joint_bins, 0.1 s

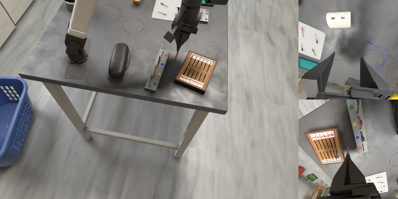R joints 2 26 79 76 90 -66, 427 -326 96, -1 0 -100, -93 37 1, 0. L joints -1 26 76 79 86 1, 400 291 111, -1 -7 -100, -3 100 -7, 75. Camera 320 -828 620, 2 49 -87, 100 1 3

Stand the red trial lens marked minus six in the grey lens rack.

135 118 143 124 128 131 0 128 128 128 128 128 128 255
